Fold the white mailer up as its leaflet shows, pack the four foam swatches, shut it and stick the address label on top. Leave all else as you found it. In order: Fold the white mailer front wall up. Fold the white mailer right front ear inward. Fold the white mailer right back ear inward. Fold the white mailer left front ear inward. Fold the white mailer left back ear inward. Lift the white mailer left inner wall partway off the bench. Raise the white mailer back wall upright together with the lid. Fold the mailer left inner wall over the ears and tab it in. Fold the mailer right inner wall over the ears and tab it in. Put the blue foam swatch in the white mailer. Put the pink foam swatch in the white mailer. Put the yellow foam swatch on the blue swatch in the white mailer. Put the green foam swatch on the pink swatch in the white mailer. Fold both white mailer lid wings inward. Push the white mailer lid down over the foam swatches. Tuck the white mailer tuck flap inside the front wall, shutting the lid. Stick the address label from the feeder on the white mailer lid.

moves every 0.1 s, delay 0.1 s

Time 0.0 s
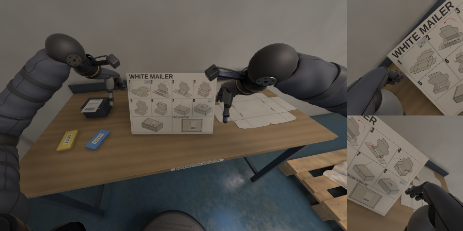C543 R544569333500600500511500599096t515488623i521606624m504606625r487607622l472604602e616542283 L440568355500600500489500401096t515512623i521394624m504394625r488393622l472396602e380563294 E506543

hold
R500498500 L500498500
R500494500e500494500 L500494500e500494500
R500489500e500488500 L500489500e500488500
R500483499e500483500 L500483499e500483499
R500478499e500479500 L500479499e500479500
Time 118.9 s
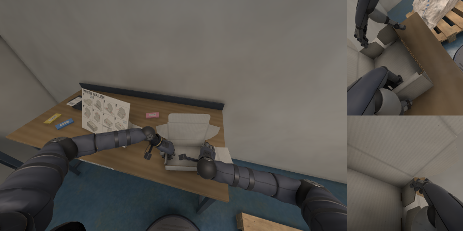C543 R538654326505599511537488592096t515468611i521624612m504624612r488625609l471620589e603605271 L489663333488599501401488506004t515461623i521442624m504441624r487441620l473438609e402590304 E506543

Rm500497502
hold
Rm500498502 Lt502484494i499507498m500501500
L500503501499499496500t500495498i500502499
L500501502499498493500t500501500i500499500m500499500r500499500l500499500
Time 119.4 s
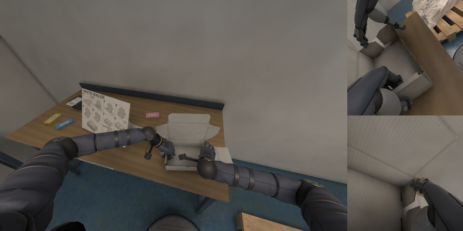C543 R538654325505599511537488592096t515468611i521624612m504624613r488625609l471620589e604605271 L489663333488599501401488506004t515461623i521442624m504441624r487441620l473438609e403590304 E506543

L500501502499499492500t500502500i500498500m500498500r500497500l500497500
L500500502500500493500t500503500i500497500m500496500r500496500l500496500
Rm501498501 L501499501500500496500t500504500i500495500m500495500r500495500l500495500
L502498500t500514501i500489501m500489501r500490501l500491500
Rm501499501 L503497500t500513501r500491501l499492500
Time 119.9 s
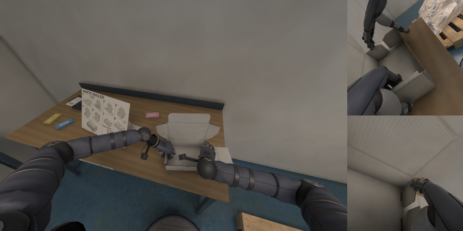C543 R538654325505599512537488592096t515468611i521624612m504624613r488625609l471620589e604605271 L489662333500600500400500504013t515466623i521438624m504437624r487437620l473433609e399591300 E506543

L502496500i500493501r500493501
L501496500
L501490501l500499500
L501470501r500499500
L498455500500500498500
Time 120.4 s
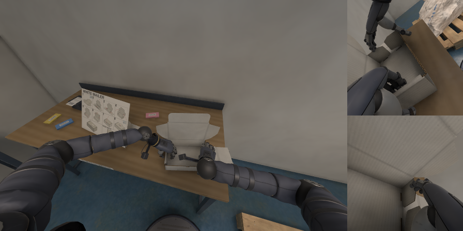C543 R538654325505599512537488592096t515468611i521624612m504625613r488625609l471620589e603605271 L490658332500600500400500504035t515479624i521428626m504428625r487428621l473425609e398589301 E506543

L484463500500500491500
L473480501499500487500
L479498501499500490500
L493508501
L501511501
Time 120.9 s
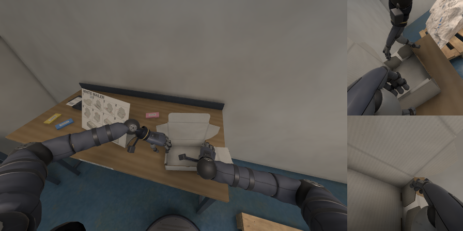C543 R538654325505599511537488592096t515468611i521624612m504625613r488625609l471620589e604605271 L483645333514599500401514504036t515479624i521428626m504428625r487427621l473425609e389586294 E506543

L502510501
Rm501499502 L500510500m500499501e502500501
L498512500i500499500m500497502
L498514500
Rm500498501 L498515500m500496503
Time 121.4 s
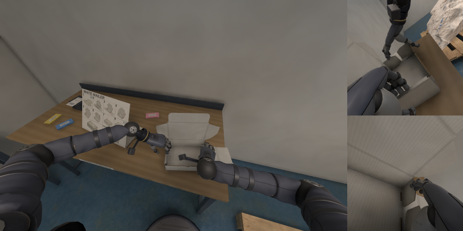C543 R538654326505599512537488592096t515468611i521624612m504626613r488625609l471620589e604606271 L484648334516599500401516504035t515479624i521428625m504429623r487427621l473425609e389587295 E506543

L498515500i500499500
Rm500497501 Lm500496504
Li500498500
Lm499495505
Rm500496501 Lm499494505
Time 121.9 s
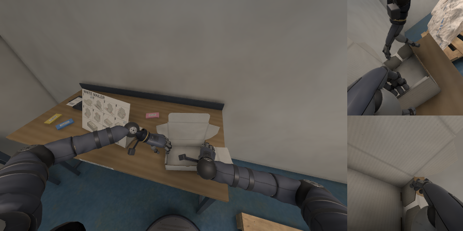C543 R538654326505599512537488592096t515468611i521624612m504626613r488625609l471620589e603606271 L484649334517599500402517505035t515479624i521428625m504429623r487427621l473425609e389588294 E506543

R501497499 L497511500
R504476492498499500500e509490503 L498502500m499493506
R509458488499495500500t500496496i500505495m500505496r500505496l499504495e519480501 L503492502t500506500i500494500m499486505r500494500l500494500
R518462493499484500500m500507495r500506495e535468490 L521484504499500505500t500515500i500486500m500481504r500487500l500485500
R525475499499473500500t500496496e547458476 L540480506500500508500t500520500i500481500m500479498r500481500l500481498
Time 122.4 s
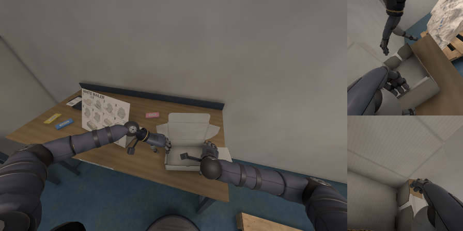C543 R541643321504599511531489594096t515466609i521627610m504626612r488628607l470621588e612597269 L485646333514599499401514504045t515482624i521423625m503420628r487424621l473421609e392586296 E506543

R529487504499468501500m500503498l499503496e548454467 L554488507500500510500m501489497r500485500
R528493507500467501500l499503496e540455465 L556503509500500509500m500496497
R526496510500466501500 L541527507500500506500m500501499
R524496510500467500500 L520544504501500503500
R522496509500470500500 L506545501
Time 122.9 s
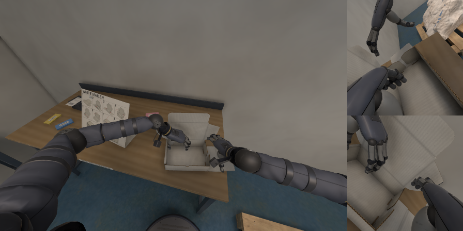C543 R554637324498600510473490596096t515464606i521629607m504630608r488631604l470623586e630575253 L508649337500600499400500505078t515500624i521406625m504406625r487406622l473405607e413589309 E506543

R520496508500473501500 L500538499501500501500
R519497507500475501500e506476496 L499529499
R519499507500478501500 L500519500500500501500
R518500507500480501500 L500512501500499501500
R518503506500480501500 L500510500500500502500
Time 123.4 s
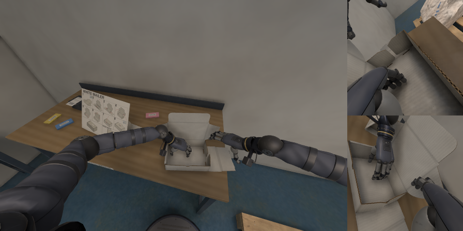C543 R564635328494599508435490575096t515464606i521629607m504630608r488631604l470623586e633565250 L509664337498600500400498505078t515500624i521406625m504406625r487406622l473405607e417595308 E506543

R521508504501480501500 L499512499
R524514504501480502500e498514499 L498516499500500503500
R526518505501479502500e495523502 L498519499
R534526507501475503500e491528509 L497520499499500505500
R542533508501472504500 Lm500496501
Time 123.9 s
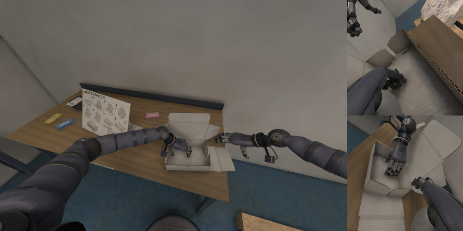C543 R578642331488599506411487543096t515464606i521629607m504630608r488631604l470623586e632573253 L511666338500600501400500504076t515500624i521408625m504409624r487406622l473405607e419597308 E506543

R530525506501480504500 Lm500495502
R512510504 Li499498501
Lm499494502
R501501502500500499500 Lt499499500m499493502
R502502503 Li499497500m499493502
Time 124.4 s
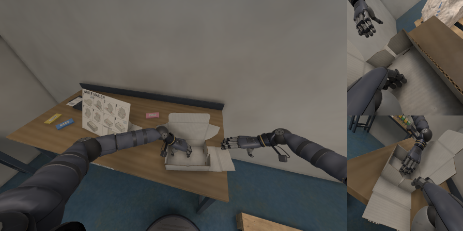C543 R587649332483598504404482521096t515464606i521629607m504630608r488631604l470623586e629578257 L511666338501600501400501504076t515500624i521408626m504409625r487406622l473405607e419597308 E506543

Lm499493502
Rt500501502i499498503m500494502r500499501 Li499497500m499492502
Rt500507508i497491509m499465507r499479509l500498503 Li499496500
Rt501515512i495480514m500430493r500439506l502464519 Lm499491502
Rt499519512i496481512m502427470r502417475l507428507 Lt499500501i499496499
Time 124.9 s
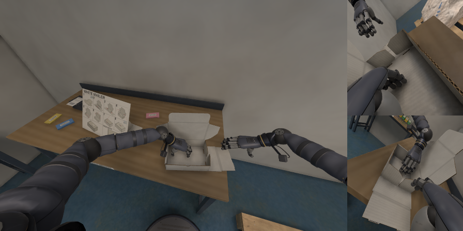C543 R587649332483599504404483521096t515468612i519625613m504607614r487618611l470621589e629578257 L511666338501600501400501505076t515499624i521408626m504409625r487406622l473405607e419597308 E506543

Rt501517509i497485508m503452463r502436456l509424474 Lm499491502
Rr503472462l506455456 Lm499490502
Rm500496490 Li500498499m499489502
Rt499501501m500499495r501499496l501499491 Lm499488502
Rt499508501i500497501r500499495l500500496 Lt499502500m499491502
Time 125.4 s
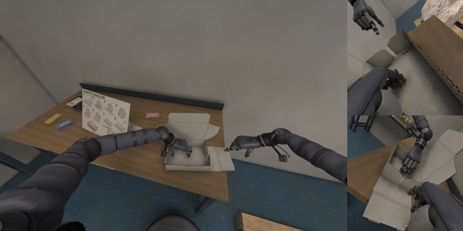C543 R587649332483598504404483521073t516488623i515606623m506544578r490541571l479539563e629578257 L510666338500600501400500504078t515500625i520405625m504410624r487406622l473405607e419597308 E506543

R501505503t499516501i500489502 Lt500497500i501504501m500497501
R500508504500499501500t500514501 Lt500494500i501506501m500499501
R499510504t500510501i500486497r500500499
R499510504500499500500i500489492 Li500506501
R499510504500499500500t500500497i500488485 Lt500495501
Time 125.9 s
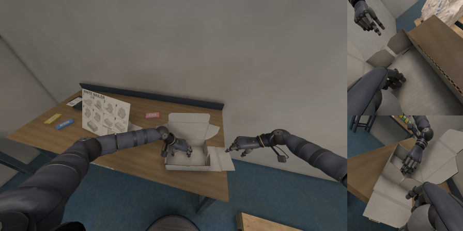C543 R587652332482598504404482520048t515504626i515589624m506544575r490540566l478539560e628580258 L511666338500600501400500504078t515501625i521404625m505410624r487406622l473405607e419596308 E506543

R500509504t500504493i501491485 Lt500496501i500505501m499498502
R500509504499499501500t501509486i501497493 Lt500498500i500504501m499497502
R499510504499498501500t501511485i500499498
R499510504t501508498i501495498m500500499r500500499
R500509504500499500500t499496503i500498498r500501500
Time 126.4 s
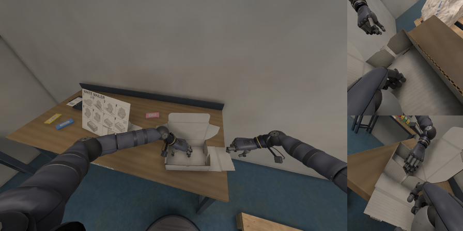C543 R586656333482598503403481518032t516515611i516579609m506544575r490540566l478539560e626583260 L511666338500600501400500504078t515501624i520404625m504410624r487406622l473405607e419597308 E506543

R500509503t499501496i500500499
R499510503500499500500t499504494i500497499r500500499l501500499 Lt500499500
R499510504t499500496i500501500r500499500l501500500
R500510504499499501500t500499501i500499500 Li501503500
R500510504t501499498i500503501r500500501
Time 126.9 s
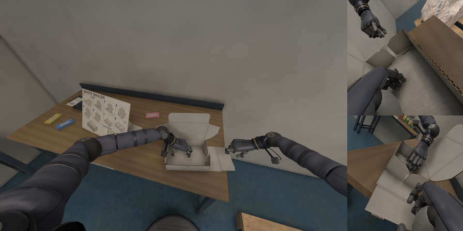C543 R586660334481598504403481516029t515516609i516576607m506544574r490540566l479539559e624585262 L511666338500600501400500504078t515501624i520405625m504411624r487406622l473405607e419597308 E506543

R499510503500499501500
R499509503500499500500
R499509504500499500500
R500510504500499500500
R500510504500499500500
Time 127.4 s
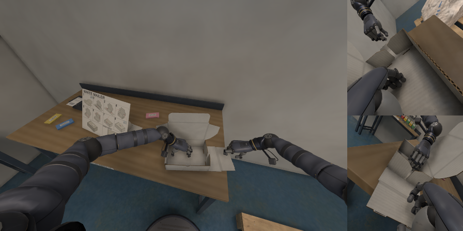C543 R585665335480598503403480514030t516516607i516578608m506544574r490540566l479539559e621588264 L511666338500600501400500504079t515502624i521405624m504411624r487406622l473405607e419597308 E506543

R499510503500498501500
R499510503
R500512503500499509500
R500515503501500517500
R493513502502500514500e485516508
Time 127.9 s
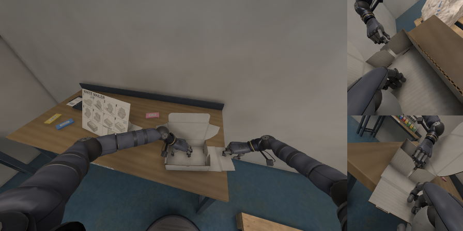C543 R584670335471596503405471512030t516516607i516578608m506544574r490540566l479539559e615595268 L511666338500600501400500504079t515502624i521405624m504411624r487406622l473405607e419597308 E506543

R485506503501500505500
R484500503499500497500
R489498502498500493500
R494498503499500495500
hold
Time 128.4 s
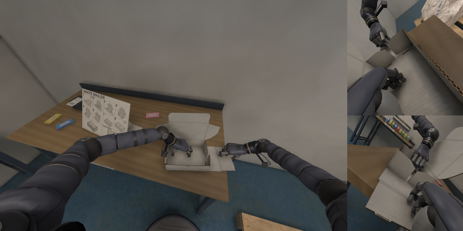C543 R578671335469595504406468512030t516516607i516578608m506544574r490540566l479539559e616594268 L511666338500600501400500504079t515502624i521405624m504411623r487406622l473405607e419597308 E506543

hold
R501501502
R501501502500500499500
R500497502499500496500
R499491502499500493500
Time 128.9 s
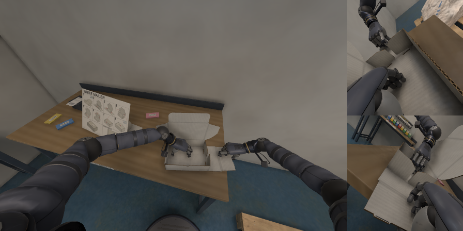C543 R578670335472596504405471512030t516516607i516578608m506544574r490540566l479539559e617593267 L511666338500600501400500504079t515502624i521405624m505411623r487406622l473405607e419597308 E506543

R496481502499500496500
R493472502500500502500
R491468503501500507500e510488494
R488469503501500510500
R485470503501500512500
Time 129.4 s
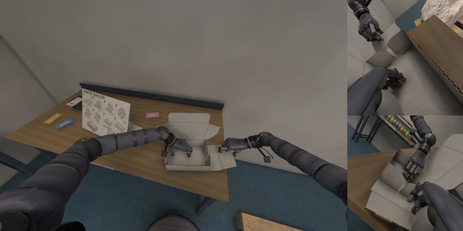C543 R573655336467594505406467511030t516515607i516578608m506544574r490540566l479539559e622587264 L511666338500600501400500504079t515502624i521405624m504411623r487406622l473405607e419597308 E506543

R483471502501500513500t499501499
R480474502501500513500
R477477503500500511500
R473480504500500508500
R469484504500500505500e499498504
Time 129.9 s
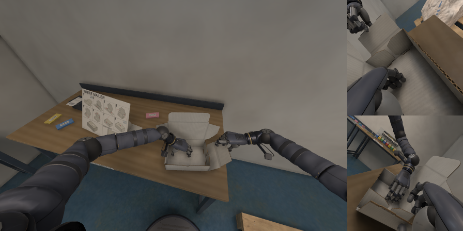C543 R561640336449586507415449511029t515516607i516578608m506544574r490540566l479539559e623587262 L511666338500600501400500504079t515502624i521405624m504411623r487406622l473405607e419597308 E506543

R467490503
R465496504
R464504504
R469510504t501500500
R496508503
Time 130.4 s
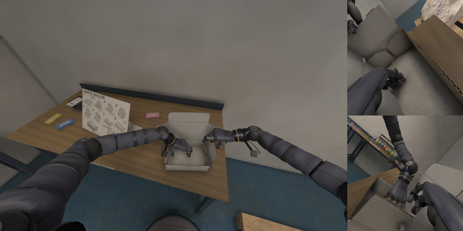C543 R545636337448585508416447510030t515516607i516578608m506544574r490541565l479539559e621588266 L511666339500600501400500504079t515502624i520405624m504411624r487406622l473405607e419597309 E506543

R527503502r500498501e507494493
R545504501498500502500t501502499e510493489
R551505501499500503500e508496489
R552504501
R551503501
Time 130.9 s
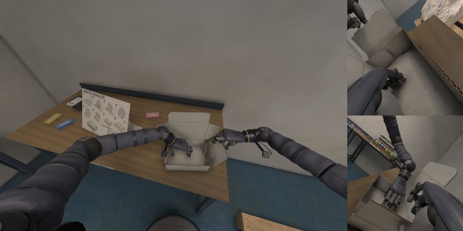C543 R564637336446584507417446510029t516517607i516578608m506544574r490540566l479539560e624585261 L511665338500600501400500504079t515502624i521405624m504411623r487406622l473405607e419596308 E506543

R551504497499499500500t500499500e503500492
R552505492499497499500
R554505489499496499500
R552505489500496499500
R533504494
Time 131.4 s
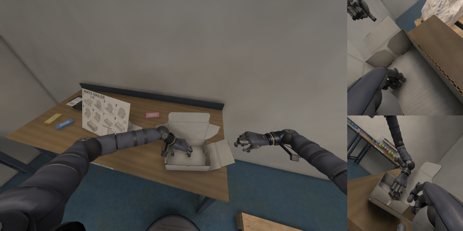C543 R592638330447584505416446507030t516516607i516578608m506544574r490540566l479539560e625585259 L511666338500600501400500504079t515502624i521405624m505411623r487406622l473405607e419596308 E506543

R512503500499499499500
R501502503
hold
hold
Rt500498503i499502504m500499503r500500501
Rt501492511i500511513m499500518r500497509l500500502
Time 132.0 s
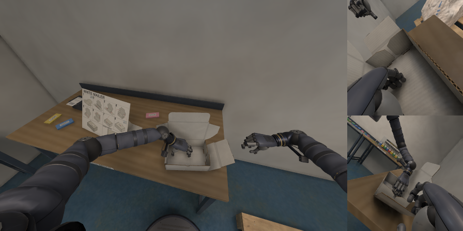C543 R595638329447585504415447506030t516516607i516579609m506544574r490540566l479539560e625585259 L511666338500600501400500504079t515502624i521405624m505411623r487406622l473405607e419596308 E506543

Rt500483516i502521516m498519540r498510538l500499523
Rt496476512i504523510m498550545r497543554l497519545
Rt499481506i505512504m499559531r497560543l493555542
Rt501490501m500544511r499552517l492560520
Rt501496499i502501499m500520500r501526502l495541499
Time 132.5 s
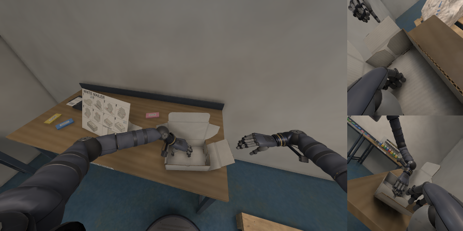C543 R595638329447585504415447506096t516489623i520603625m504600626r487593624l473585609e625585259 L511666338500600501400500504079t515502624i521405624m505411623r487406622l473405607e419596308 E506543

Rm500506499r500514498l500516495
R501502502t499501500i500502499m500499499r500505498
R502509502500500502500m500498500l500503498
R503516502500499505500t500504501i500500499m500497500r500499499l500501500
R503521503499499507500t500503501m500497500r500497500
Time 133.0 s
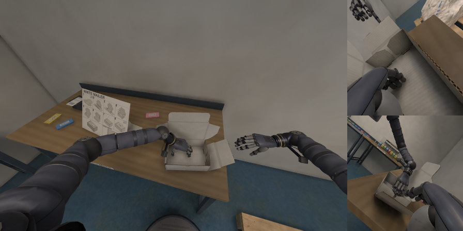C543 R595641329444583504417444505096t515490624i521599626m504604625r487604621l472600605e623587261 L511666338500600501400500504079t515502624i521405624m504411623r487406622l473405607e419596309 E506543

R502522504499499506500t500504501m500496500r500496500l500499500
R498522503500499504500i500502498m500496500r500496500
R493522503t500504500m500496500r500496500l499500500
R488518503m500497500l500499501
R484512503t500503500m500497500r500497500l500497502
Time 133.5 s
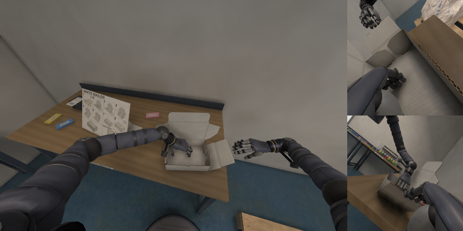C543 R593652330439579504421439504085t515496624i520596627m504598625r488598621l472600605e616594267 L511666338500600501400500504079t515502624i521405624m505411623r487406622l473405607e419596308 E506543

R481505502i501504498l501500500
R481499502500500501500t500503500i501507498r500497500l500497501
R479493503500500504500t500513501i500502499m500497500
R476488504500500507500t500519501i500497501m500495500e499508491
R475486504500500508500t501525499i500491501m500492500r500498500l500501500e497511491
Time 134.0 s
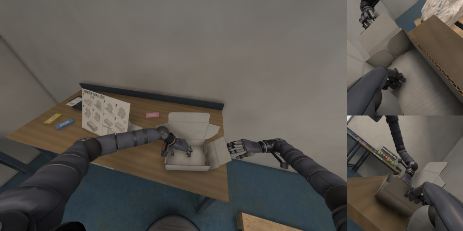C543 R581649330435576504424435504070t515508625i521594627m504593625r488595621l473593608e617597263 L511666338500600501400500504079t515502624i521405624m505411623r487406622l473405607e419596308 E506543

R474487503500500507500t501521498i500491501m500492500r500496500l499500500e496512491
R473488503500500505500t499487499i500499497m500501500
R472490503t499481500i500503497m500502500r500496500l500498501
R471492504i500503498m500504500r500499500l500499500
R470494503i500500499r500499500
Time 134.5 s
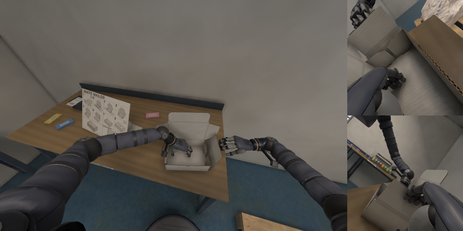C543 R567643331430571504429430504067t515508625i521590626m504589625r488590621l472592608e616600260 L511666338500600501400500504079t515502624i521405624m504411623r487406622l473405607e419597308 E506543

R469498503i500499500
R470501503t500501500i500499500m500499500r500498500l500501500
R470506504t500501500m500498500
R472511504499500499500t500502500i500499500m500497500r500498500l500501500e493506504
R475516503499500493500t500504500i500499500m500499500e496502505
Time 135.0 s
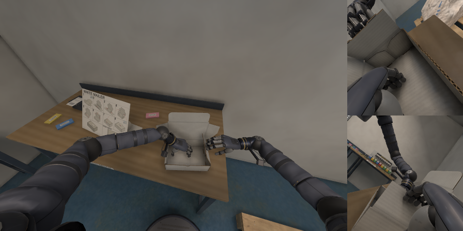C543 R551643331430571504429430504067t515505624i521586626m504589625r488588621l473590609e614603259 L511666338500600501400500504079t515502624i521405624m504411623r487406622l473405607e419596308 E506543

R480519503499501487500t500509500i500496500m500498500r500498500l500498500e500498505
R485519503499501482500t500511500i500495500m500498500e503493506
R490516503499500480500t500511499i500494499m500497500r500496500l499498500e505488508
R494515503499500479500t500498500i500499500m500497500l499499500
R495517502499500480500t500496500l499502499
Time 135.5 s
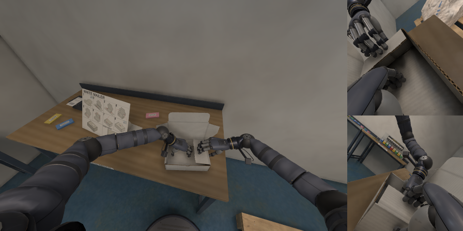C543 R543652332456590503410456505055t515514624i521582625m504585625r488584621l473583611e614599264 L511666338500600501400500504079t515502624i521405624m504411624r487406622l473405607e419597309 E506543

R496513502499500487500t500495500i500501500
Ri500501500m500499500
R501502503500500499500t500499500
Rt500501500
Rt500503500r500497500l499506498
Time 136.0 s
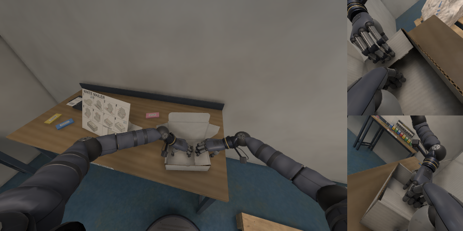C543 R543655332467594502406467505059t515509624i521583625m504584625r488584621l473583611e615598265 L511666338500600501400500504079t515502624i521405624m504411623r487406622l473405607e419597308 E506543

R501506503499500496500t500505500i500498500r500494500l499498498
R500511502499500490500t500508500i500496500m500498500r500495500
R499512502499500488500
R500512502499500490500t500506500i500495500m500497500l500498499
R501511502499500492500t500506500i500495500m500497500r500499500l500497500
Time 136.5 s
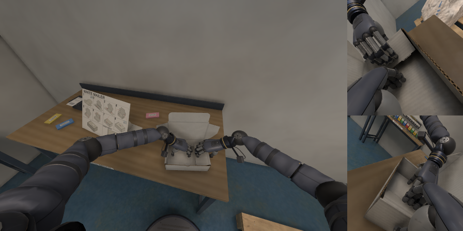C543 R543658332481598501402481506050t515516624i521580625m504582625r488578621l472580609e614596268 L511666338500600501400500504079t515502624i521405624m504411623r487406622l473405607e419597308 E506543

R501510502499500493500m500497500l500497500
R502509502499500493500t500505499i500496500m500497500l500497500
R502509502499500494500t500505499i500496500m500497500l500497500
R502508502500500495500i500495500m500497500l500497500
R502508502500500495500t500504500i500495500m500497500l500497500
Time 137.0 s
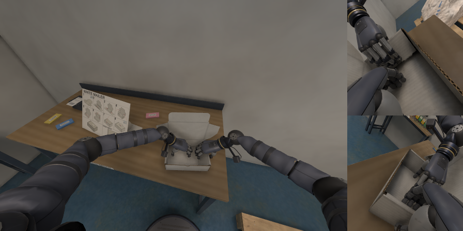C543 R544661332491600500401491506040t515521624i521576625m504578625r488578621l472575609e614595270 L511666338500600501400500504079t515502624i521405624m504411623r487406622l473405607e419597308 E506543

R502507502499499494500t501505500i500495500m500497500r500499500
R502504503499499493500t501507499i500495499m500497500l500498500
R502503503499499493500t501508499i500494499m500496500l500497500
R502502503500499494500t500508499i500493499m500496500r500499500l500497500
R502501502t500508498i500493499m500496499l500497500e501495504
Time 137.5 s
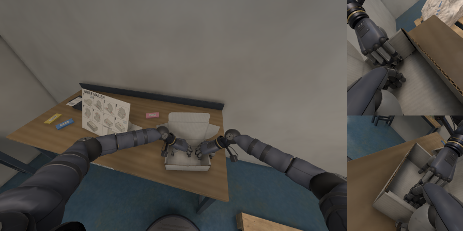C543 R546663332503600500400503505029t516527623i521571625m504572625r488577621l472571609e613594273 L511666338500600501400500504079t515502624i521405624m504411623r487406622l473405607e419597308 E506543

R503501502500500501500t500509498i500492499m500496499r500498500l500497500
R503501502499500504500t500510497i500491498m500496499l500497500
R504501502499500506500t500510497i499490498r500498500
R505500502500500507500t500511497i499489497m500495499r500498500
R505500502500500508500t501512497i499488497r500498500
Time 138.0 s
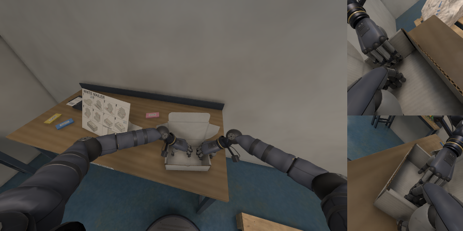C543 R547663331498600500400498504024t515531623i521569625m504570625r488575621l472567609e613593272 L511666338500600501400500504079t515502624i521404624m504411623r487406622l473405607e419596308 E506543

R506500503500500509500t501512497i500487497m500494499r500498500l501499500
R506499503500500509500t501513496i500486496m500493498r500498500
R506499502500500509500t501513496i500484496m500491498r500498500l500498500
R506498503500500509500t501514495i500483495m500491497r500498500l500499500
R505497503500500508500t501515495m500491497r500497500l500498500
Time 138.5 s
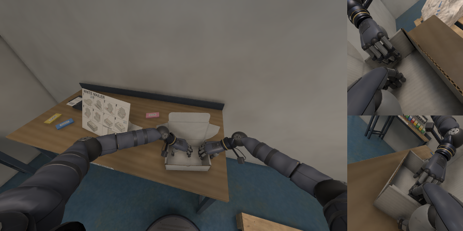C543 R547663331482598500402482504021t515533623i521569625m504569625r488571621l472567609e614596268 L511666338500600501400500504079t515501624i521404624m505410623r487406622l473405607e419596308 E506543

Rt502517495i499482495m500490497
R503497503500501502500t502517494r500497499l500497500
Rt502519493i499483495m500492497r500497499
R502497503501500501500t502520492m500492497l500497499
Rt502521492i499484495l500497499
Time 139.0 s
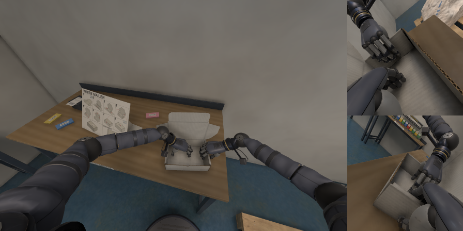C543 R548662331477597500403477504013t515536623i521563625m504564624r488567620l472565609e614598266 L511666338500600501400500504079t515502624i521404624m505411623r487406622l473405607e419596308 E506543

Rm501493498r500499500
Rt502521492i499485495m501493498
Rt502521491r500499500l501498500
Rt502521491i500487495m500495498
Rt502521491i500487495m500495499r500499500
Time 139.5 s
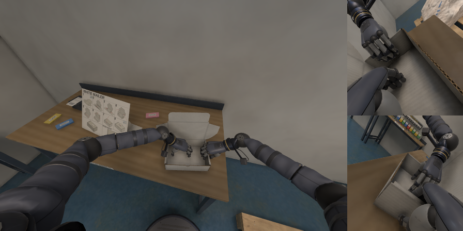C543 R548662331477597501403477504005t515539623i521558624m504559623r488565620l473562609e614597266 L511666338500600501400500504079t515502624i521405624m505411623r487406622l473405607e419596308 E506543

R500497503500500502500
R501497502500500507500t502522490m500495498
R502497502500500512500t502523490i498486495m500494498r500499500
R503497502500500515500l500499500
R503497503500500513500
R504498503500501508500
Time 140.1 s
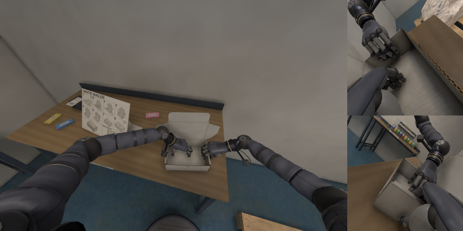C543 R548662331463593501407463503005t515537624i520557624m504557624r488564620l473563609e613601264 L511666338500600501400500504079t516502624i521405624m505411623r487406622l473405607e419596308 E506543

Rt502527489i500489496m500497499r500499500l500499500
hold
hold
R501500502499501494500e505491503
R499502502499501485500
